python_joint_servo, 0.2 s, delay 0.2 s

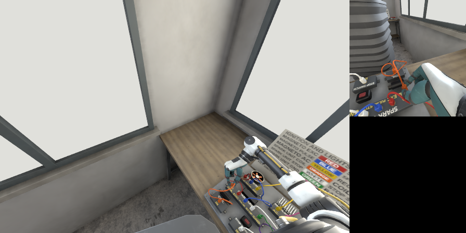R joints -3 54 89 102 -100 -54, 257 -378 82, -55 23 -80, 37 93 1, 1, tips 15 34 124, 16 57 126, 7 45 63, -10 43 56, -22 42 51. Torso joints 442. Base. Camera 91 -28 737, 75 -20 -64, -25 -97 0
arm.servo_j([-0.057, 0.942, 1.548, 1.785, -1.749, -0.945])
arm.gripper.move(0.001)
arm.move_thumb(0.015, 0.034, 0.124)
arm.move_index(0.016, 0.057, 0.126)
arm.move_middle(0.007, 0.045, 0.063)
arm.move_ring(-0.010, 0.043, 0.056)
arm.move_little(-0.022, 0.042, 0.051)
torso.move(0.442)
base.move(0.000, 0.000, 0.000)

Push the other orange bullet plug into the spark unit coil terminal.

arm.servo_j([-0.070, 0.955, 1.518, 1.789, -1.751, -0.980])
arm.gripper.move(0.000)
arm.move_thumb(0.016, 0.043, 0.122)
arm.move_index(0.017, 0.048, 0.123)
arm.move_little(-0.021, 0.041, 0.052)
